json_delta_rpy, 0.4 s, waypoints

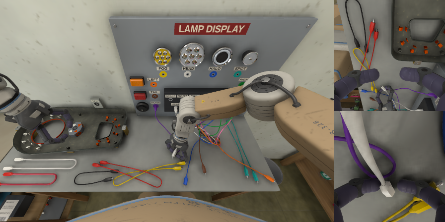R 324 -37 851, -12 11 -99, -69 -73 0, 21, tips 0 -19 130, 0 18 131. L 323 351 1070, 4 -30 -95, 99 12 0, 26, tips 0 22 130, 0 -21 130. Base. Head 0 50. Camera 93 3 1469, 63 0 -77, 0 -100 0

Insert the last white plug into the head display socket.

{"right": {"position": {"x": -2.2, "y": 4.2, "z": 4.7}, "rotation": {"roll": 0.6, "pitch": 0.7, "yaw": 11.2}, "grip": 0.20, "thumb": {"thumb_x": 0.0, "thumb_y": -1.9, "thumb_z": -0.1}, "index": {"index_x": 0.0, "index_y": 2.6, "index_z": 0.0}}, "left": {"position": {"x": 0.8, "y": 0.2, "z": -0.3}, "rotation": {"roll": -0.3, "pitch": 0.2, "yaw": 0.0}, "thumb": {"thumb_x": 0.0, "thumb_y": 0.2, "thumb_z": 0.0}, "index": {"index_x": 0.0, "index_y": -0.2, "index_z": 0.0}}, "base": {"forward": -0.1, "left": 0.3, "turn_left": 0.0}}
